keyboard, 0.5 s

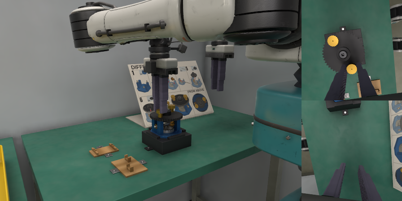R 266 168 947, 0 100 0, -29 0 96, 32. L 30 207 770, 1 100 0, 54 -1 -84, 25. Base. Camera 351, 0 23 97, 100 1 0

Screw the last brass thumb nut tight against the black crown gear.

L> i1 e59 x2
